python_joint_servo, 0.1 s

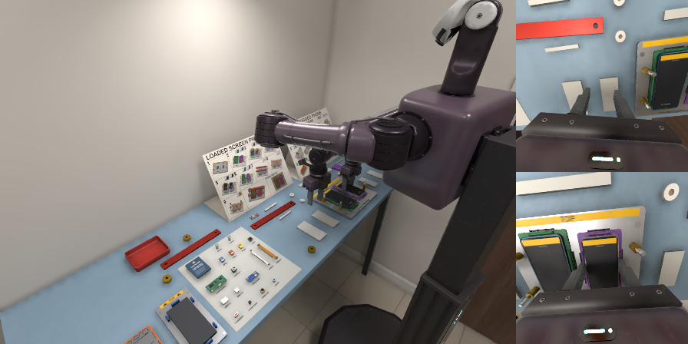R joints 77 38 -106 97 -67 -13 -44, 433 -163 39, 0 0 -100, 20 -98 0, 60. L joints 87 31 -111 109 -69 -9 -13, 390 99 90, -1 0 -100, 0 -100 0, 44. Torso joints 847. Base. Camera -250 796 774, 72 -47 -51, -55 -83 -1
right.servo_j([1.337, 0.671, -1.845, 1.699, -1.178, -0.235, -0.769])
right.gripper.move(0.060)
left.servo_j([1.524, 0.539, -1.943, 1.910, -1.203, -0.164, -0.222])
left.gripper.move(0.044)
torso.move(0.847)
base.move(0.000, 0.000, 0.000)

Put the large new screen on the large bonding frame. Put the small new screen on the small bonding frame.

right.servo_j([1.338, 0.670, -1.844, 1.694, -1.178, -0.231, -0.772])
right.gripper.move(0.070)
